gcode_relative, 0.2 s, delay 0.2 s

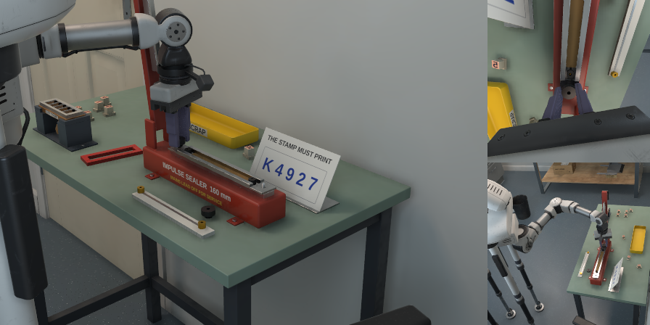R 758 -20 85, 0 -1 -100, -99 12 -1, 25. Base. Camera -392 -667 609, 84 37 -40, 40 -92 -1

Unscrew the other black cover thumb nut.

G91 G1 X0.1 Y-0.7 Z-0.9 A-0.2 B0.3 C3.6 S39.8
